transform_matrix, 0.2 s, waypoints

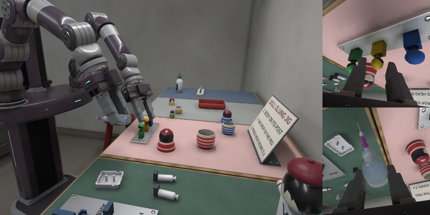R 656 -224 135, 48 6 -88, -12 99 0, 38. L 614 -28 61, 53 -25 -81, 42 91 0, 34. Base. Camera 995 -635 324, -45 84 -30, 88 47 1
right matrix: -0.870 -0.124 0.477 0.656 -0.107 0.992 0.063 -0.224 -0.481 0.004 -0.877 0.135; gripper: 0.038
left matrix: -0.735 0.421 0.532 0.614 0.340 0.907 -0.249 -0.028 -0.587 -0.003 -0.809 0.061; gripper: 0.034
base: 0.000 0.000 0.000

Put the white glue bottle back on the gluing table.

right gripper: 0.037
left matrix: -0.735 0.421 0.532 0.613 0.339 0.907 -0.249 -0.028 -0.587 -0.003 -0.809 0.075
